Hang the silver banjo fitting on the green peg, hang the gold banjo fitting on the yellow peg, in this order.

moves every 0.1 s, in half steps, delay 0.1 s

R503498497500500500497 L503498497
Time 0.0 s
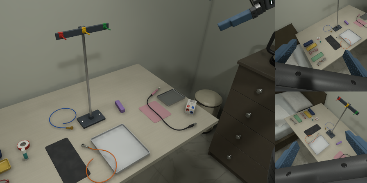C536 R551540394420558516493465593110e696578411 L429550289483552584593536497110e443627175

R494506500500496500500
R480522505497490500492
R463542513494484500500
R450562520494478500494 L500498497
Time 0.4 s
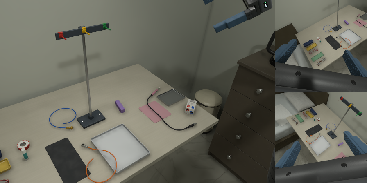C536 R547544395419558511488466593102e694580413 L429550288483552584593536497110e443627175

R442574523494478500500
R439578523493480498495
R440578518493482498500
R440582518493484498496
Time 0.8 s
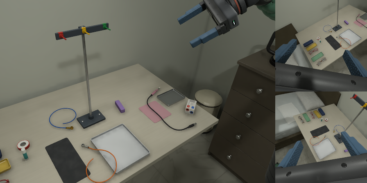C536 R534560401419559495474471592091e688589421 L429551289483552584593536497110e443627175

R443584519494488497500 L504496496
R443584519493492496495
R443586519493496496500
R443588519496498496496
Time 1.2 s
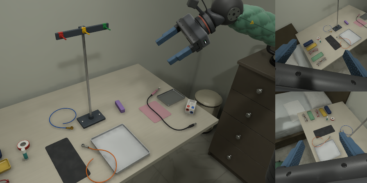C536 R521579405422560485465477591082e682591426 L429550288483552584593536497110e443627175

R444590517496502496500
R447588514496506496497e458490529
R449588513496510496500e453494531
R449590513496512496496
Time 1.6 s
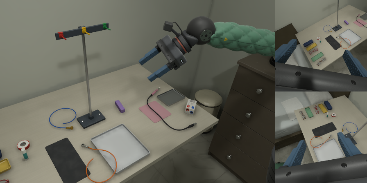C536 R509599409423562484466482592075e676589430 L429550289483552584593536497110e443627175

R449592513496516496500
R450592512496518496500
R452594510496522493500
R453592509496524493495e426514541
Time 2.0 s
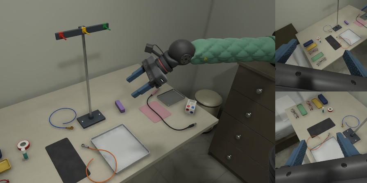C536 R498620412424565490476486596071e666586436 L429550289483552584593536497110e443627175

R453594506496526496500e420526541
R455592507496528496497e417536541
R453594509496530496500
R452594507496530496497
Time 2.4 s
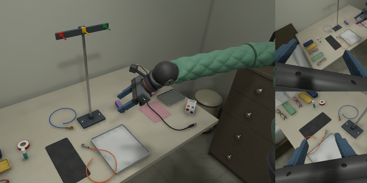C536 R487641414426568502494491599063e652590443 L429550289483552584593536497110e443627175

R452594507496528496500
R450590509496526496500
R447588509496524496500
R445590509496524496497
